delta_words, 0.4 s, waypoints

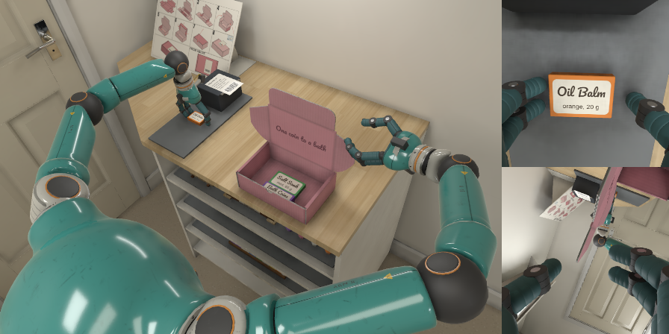R 189 661 684, -64 20 74, -63 42 -65, 44, tips 0 -32 145, 12 30 146, -12 30 146. L -269 887 1058, 6 99 10, 77 2 -63, 76, tips 0 48 145, 12 -44 146, -12 -47 146. Base. Camera 913, -7 74 67, 100 10 0

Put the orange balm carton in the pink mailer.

R left 1 up 1 close 1t500499500i500500500m500499500 L left 1 near 3 tipaway 4 cw 1 tipright 4 close 21t500489500i500511500m500513500 B500500500
